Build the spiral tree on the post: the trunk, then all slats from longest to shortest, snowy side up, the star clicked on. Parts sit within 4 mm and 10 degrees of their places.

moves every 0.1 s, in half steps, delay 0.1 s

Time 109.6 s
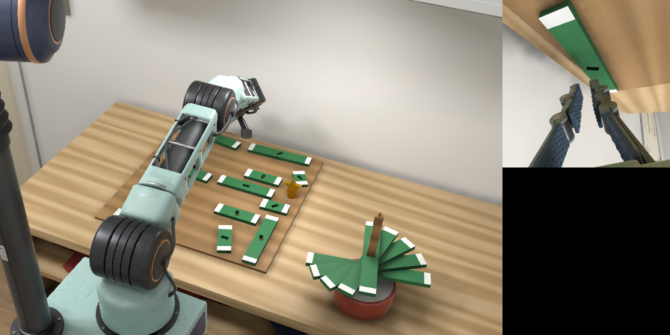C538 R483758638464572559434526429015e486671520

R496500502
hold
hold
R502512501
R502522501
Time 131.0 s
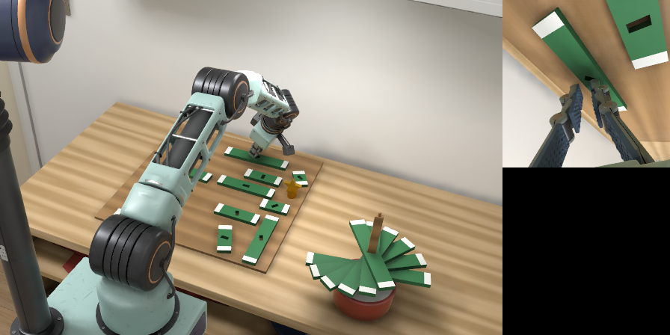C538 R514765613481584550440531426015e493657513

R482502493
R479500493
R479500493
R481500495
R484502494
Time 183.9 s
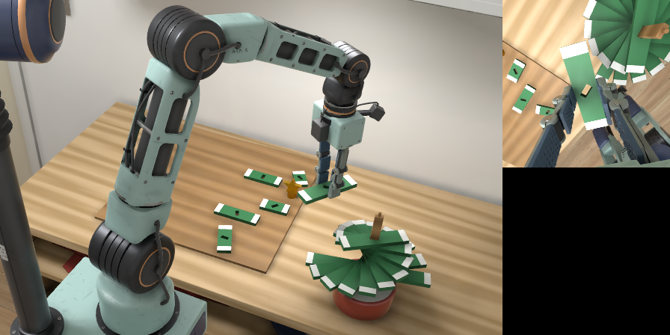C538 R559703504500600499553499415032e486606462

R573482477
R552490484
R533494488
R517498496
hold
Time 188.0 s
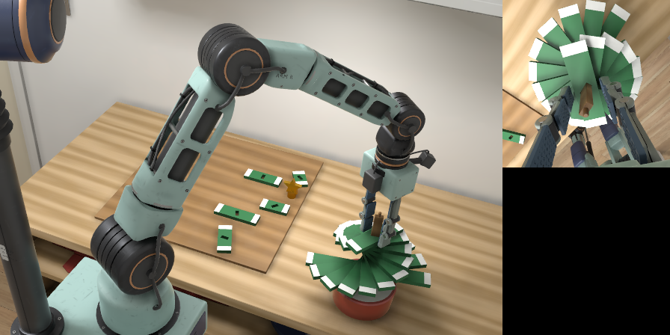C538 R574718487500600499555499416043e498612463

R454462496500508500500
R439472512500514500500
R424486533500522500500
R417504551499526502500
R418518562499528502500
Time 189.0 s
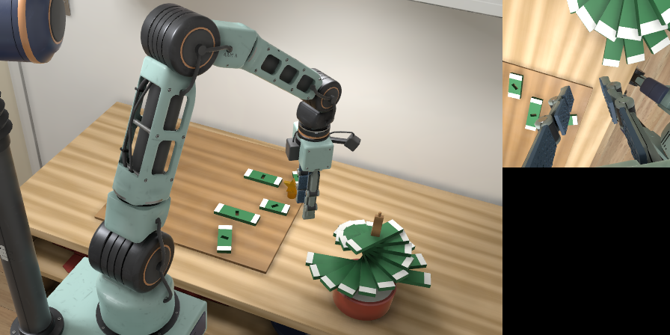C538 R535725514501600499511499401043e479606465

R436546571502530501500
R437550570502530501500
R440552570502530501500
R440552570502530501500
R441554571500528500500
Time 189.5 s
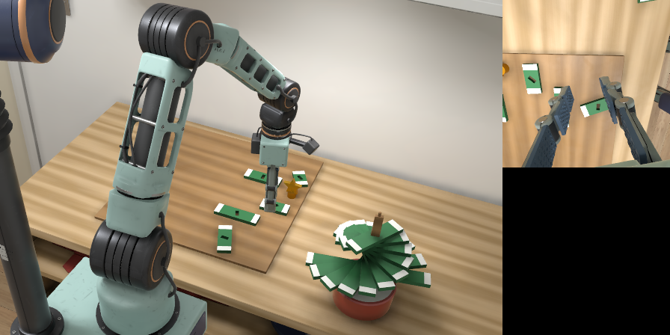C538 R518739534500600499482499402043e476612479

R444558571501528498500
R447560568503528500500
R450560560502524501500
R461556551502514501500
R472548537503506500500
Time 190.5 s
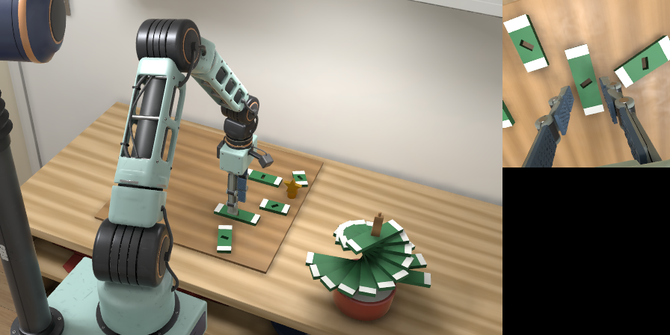C538 R503760552500600500463500407043e471626499

hold
R501510498
R501522498
R501526498
R500526500
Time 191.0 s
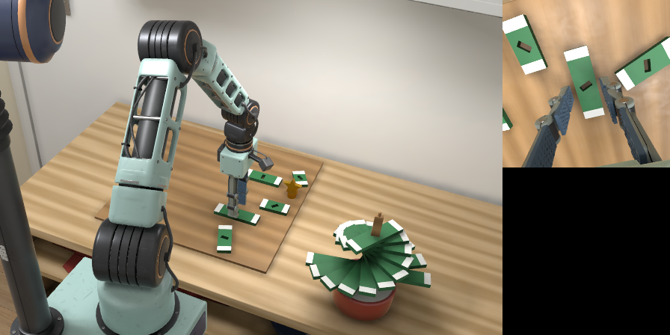C538 R503764552500600500463500407043e472628501

R500522500
R500516503
R500508500
hold
hold
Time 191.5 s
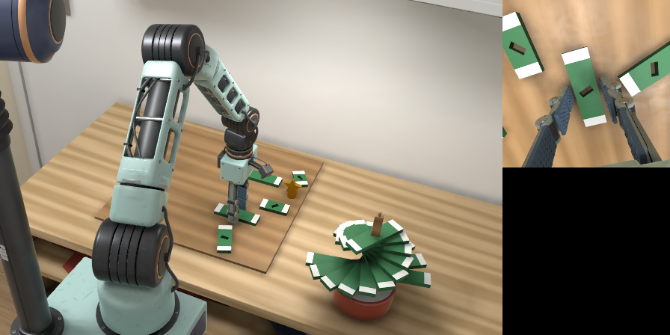C538 R503767552500600500463500407043e473630503

R500500500500500500480
hold
hold
hold
hold
hold
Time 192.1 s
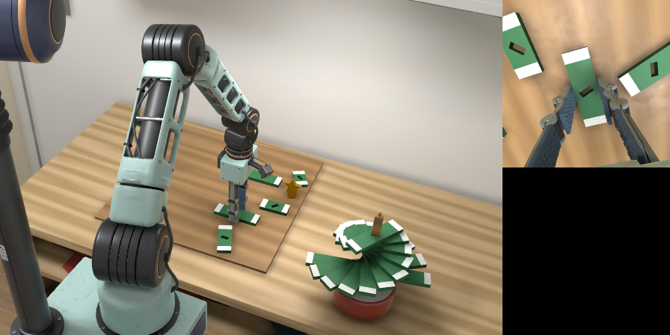C538 R503767552500600500463500407033e473630503

hold
hold
R501482498
R505460497500496500500
R514442486500486500500
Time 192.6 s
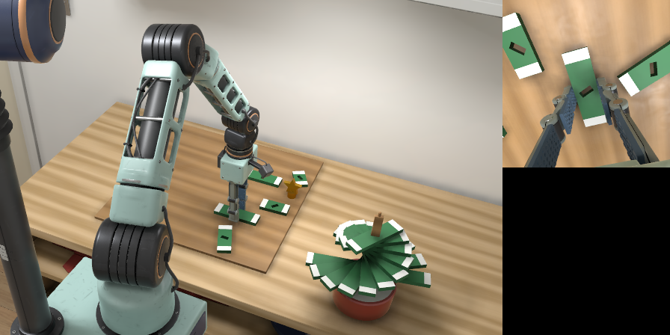C538 R504763552500600500464500407032e472628501

R526432478500476500500
R537430471499470502500
R542434465497466500500
R545438462498464499500
R549440460500466500500
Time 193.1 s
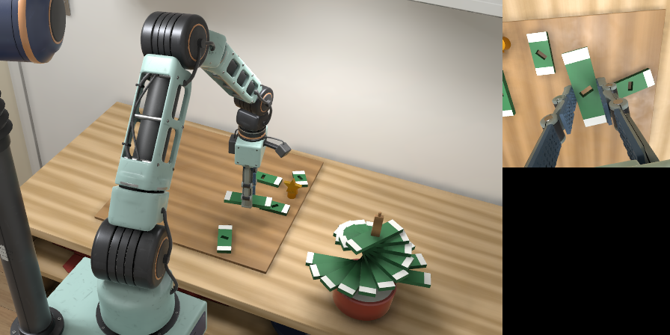C538 R513746544500600500489500401032e476617487

R550442458500466500500
R550446458499466502500
R551446457498464499500
R554448456498464499500
R555450455498464499500
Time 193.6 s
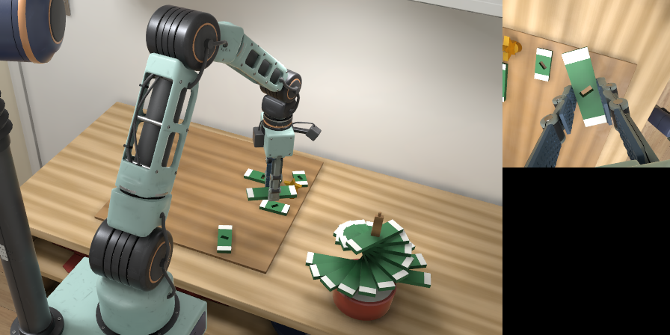C538 R527730532501600500522500403032e481610475

R554450456500466500500
R554450454500466500500
R554454454497466500500
R555456455498466499500
R558458455500464500500
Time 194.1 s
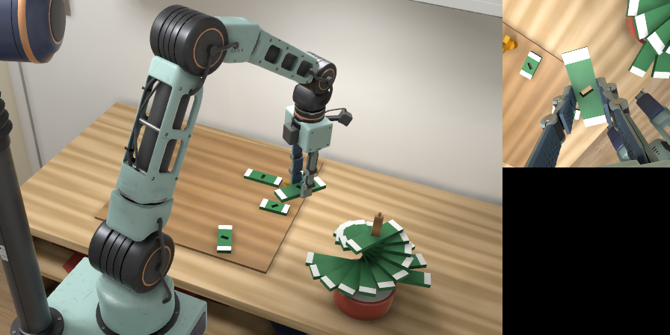C538 R543716518500600500555499417032e484607465

R559456450500464500500
R559458450498466499500
R559460450498466499500
R559464450500466500500
R557470453500478500500
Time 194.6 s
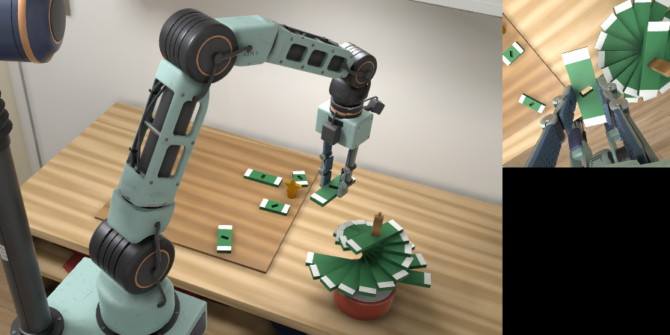C538 R558705506500600500578500437032e488607460

R551476457498488499500
R540486468
R526494478
R513498490
hold
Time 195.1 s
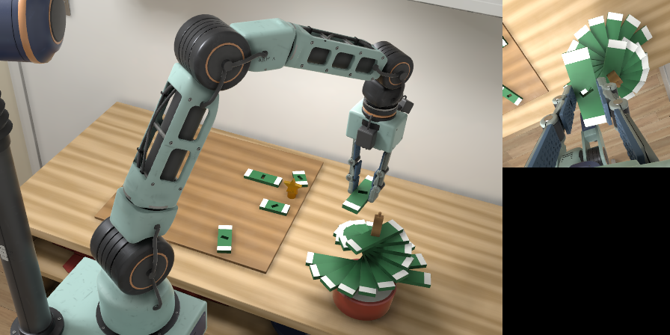C538 R569701497500600499583500444032e492608459

hold
R509500489
R520500475
R528502466
R530504467
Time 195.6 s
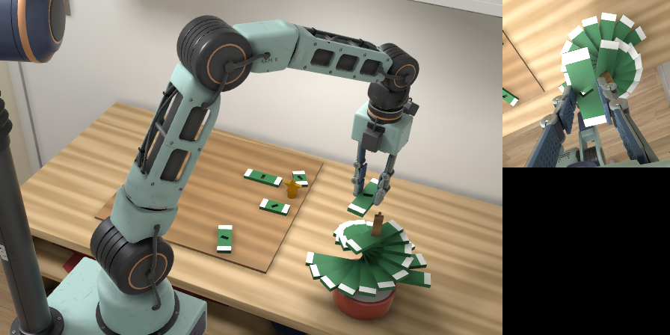C538 R572701492500600499583499444032e494608458

R524506474500502500500
R514510483
R506514492
R501514498
R500514500
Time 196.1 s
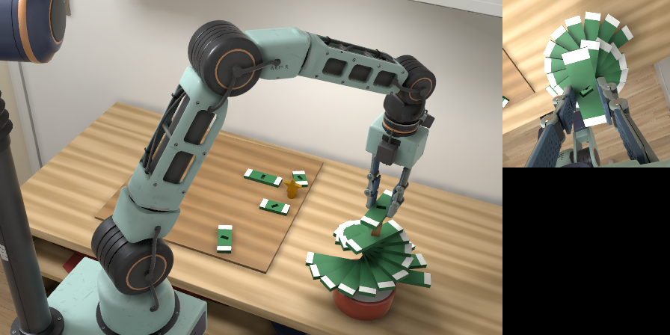C538 R576704488500600499582500443032e497609458

R500512500
R500512500
R500512500
hold
R500502500
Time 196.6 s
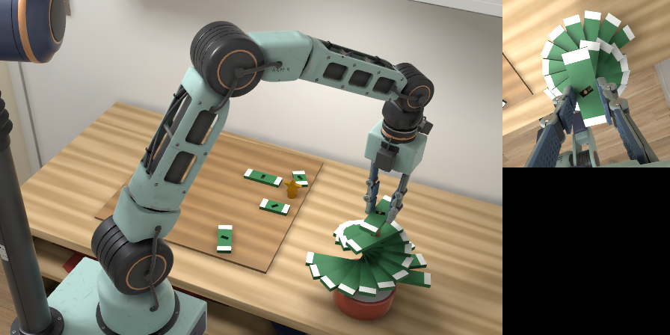C538 R576707488500600499582500443032e497610458

hold
hold
R500516500
R500534500
R499546502
R499548502
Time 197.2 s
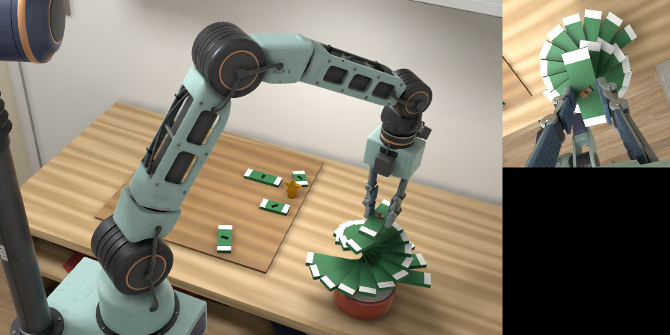C538 R576712488500600499582500443032e499611459

R500538500
R501524498
R500512500
hold
hold
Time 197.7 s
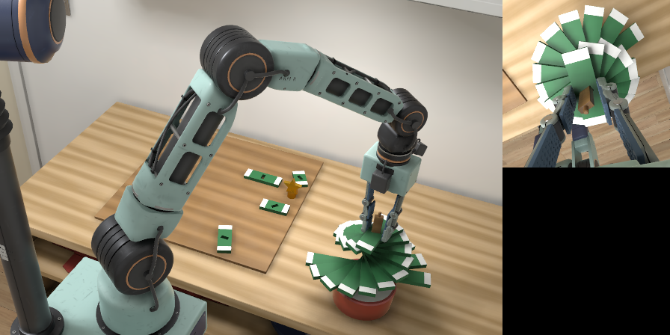C538 R576719488500600499582500443032e501612461

R500500500500500500510
hold
hold
hold
R502498501
R508490512
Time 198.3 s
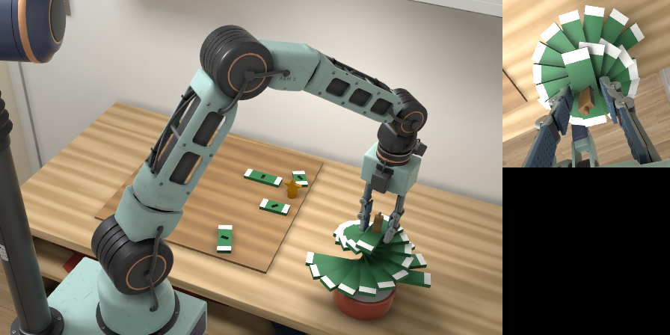C538 R576719488500600499582500443043e501612461

R517480530
R524472553500508500500
R524470574500516500500
R511478590500524500500
R495488600500530500500
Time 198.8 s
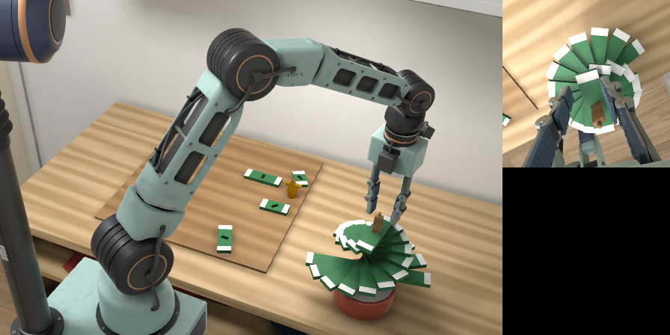C538 R581713502500600499577499437043e505617468

R480500600500534500500
R469510597501534498500
R462520590501534498500
R455524590501534498500
R450528586500534500500
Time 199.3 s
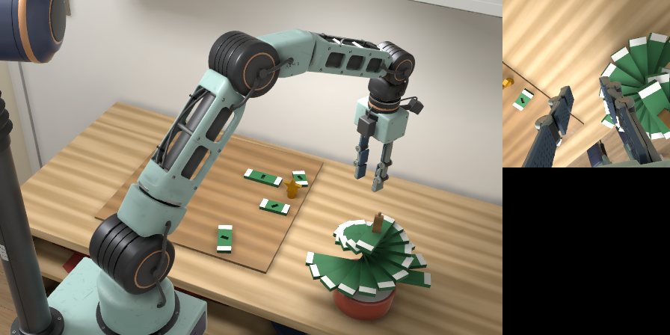C538 R572716531501600499551499414043e502624481

R448532582502534501500
R446534578503534500500
R443536575501534498500
R442538574500532500500
R442542574500532500500
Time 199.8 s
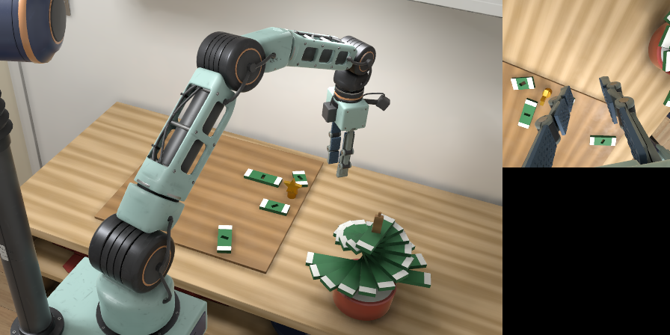C538 R557725552501600499521499402043e496630494

R440544572502534501500
R438546568502534501500
R440546567501534498500
R441548565501534498500
R439548564502534501500
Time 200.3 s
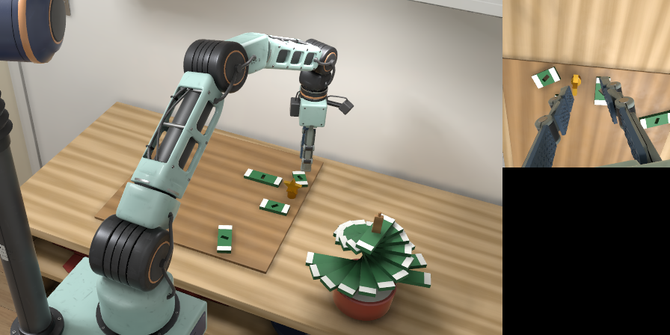C538 R542737569501600499492499400043e489640505

R438552563502532501500
R439556558501530498500
R440558557501528498500
R451554547500518500500
R461550538
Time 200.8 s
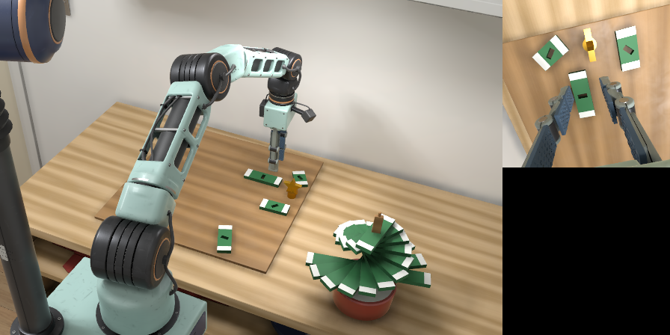C538 R525752586501600499464499407043e482654516

R475540524
R485528511503500500500
R495514503
hold
R500500500
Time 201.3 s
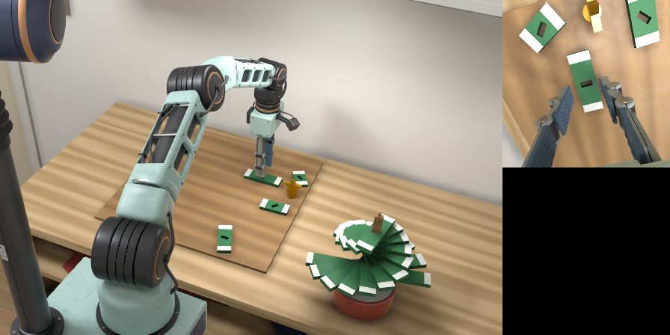C538 R520760590501600499463500407043e481659518

hold
R500502500
R500510500
R500520500
R502526501
R502526501
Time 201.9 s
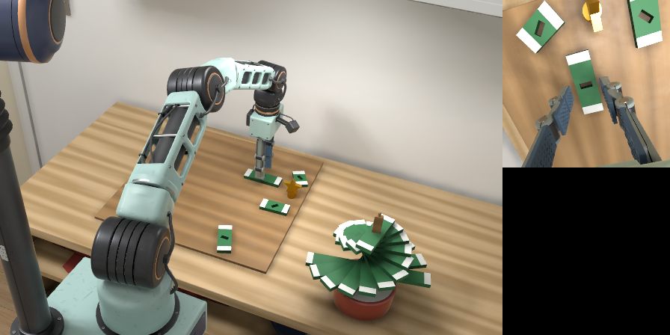C538 R520764590501600499463500407043e481661518

R500522500
R498516499
R500508500
R500502500
hold
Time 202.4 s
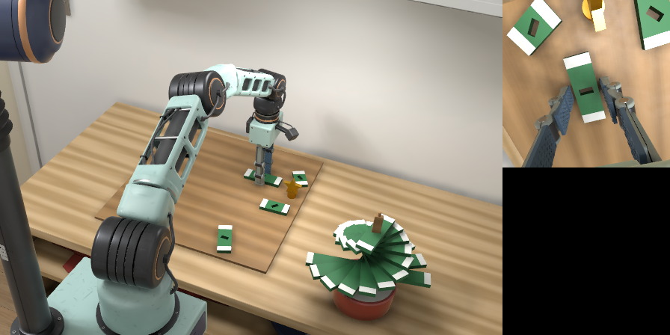C538 R520767590501600499463500407043e482663519

R500500500500500500480
hold
hold
hold
hold
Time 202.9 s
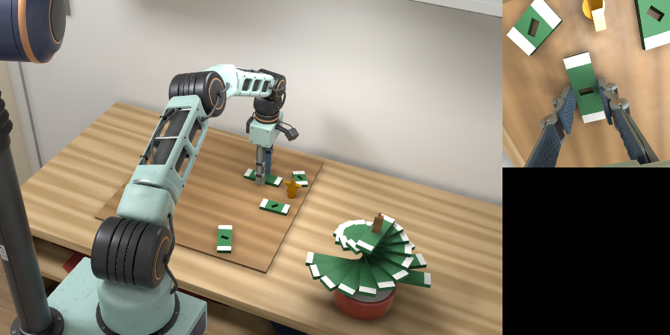C538 R520767590501600499463500407033e482663519

hold
hold
hold
R501480498
R503456497500496500500
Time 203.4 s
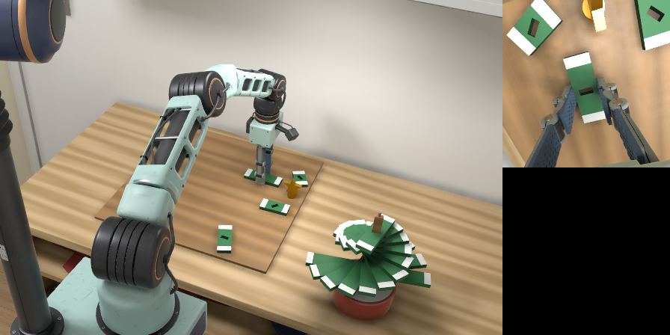C538 R520764590501600500463500407032e482662519

R505432488500484500500
R511422478499474502500
R515420469499468502500
R520424460500464500500
R521430453500462500500
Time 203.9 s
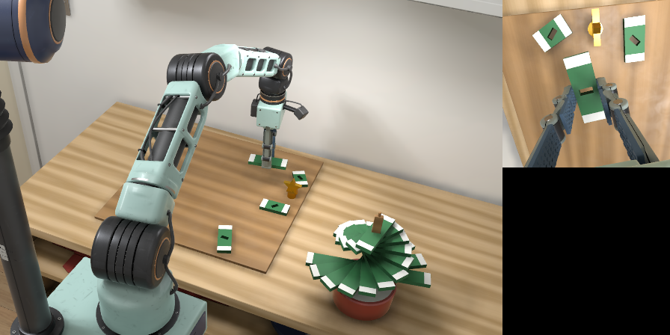C538 R524746584501600500487500401032e482646511

R525436448497462500500
R527440445497462500500
R528444440497462500500
R530446439500462500500
R531450437500462500500
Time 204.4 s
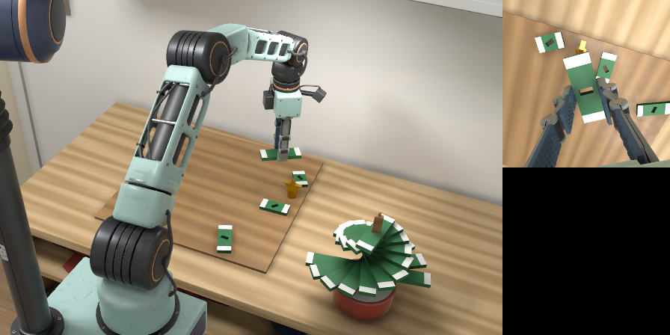C538 R531729568501600500523500403032e484630499

R531454435497462500500
R531456435497464500500
R534458434499464502500
R533460431500462500500e503468456
R535464430498462499500e502470457
